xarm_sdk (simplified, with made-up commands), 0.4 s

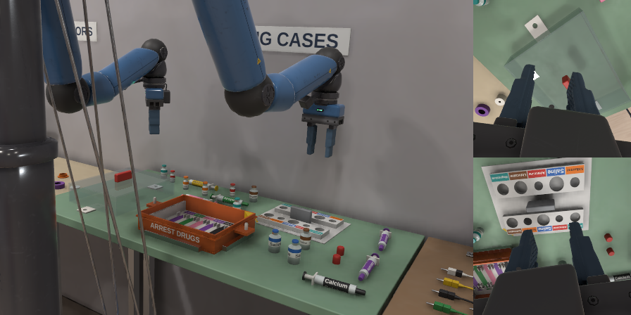R 570 -232 199, 0 0 -100, 12 -99 0, 38. L 454 257 198, 2 1 -100, -65 -76 -2, 38. Base. Camera -490 -747 449, 78 58 -23, 60 -80 5
right.set_servo_cartesian([570.0, -232.0, 198.6, -180.0, 0.0, 6.8])
right.set_gripper_position(342)
left.set_servo_cartesian([453.6, 256.8, 197.9, -178.8, -0.6, -40.5])
left.set_gripper_position(345)
base.move(0.0, 0.0, 0.0)

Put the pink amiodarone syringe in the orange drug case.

right.set_servo_cartesian([571.2, -343.0, 161.3, -180.4, 0.0, 11.1])
left.set_servo_cartesian([463.1, 161.9, 160.4, -179.8, 0.0, -65.7])
base.move(0.0, 0.1, 0.0)
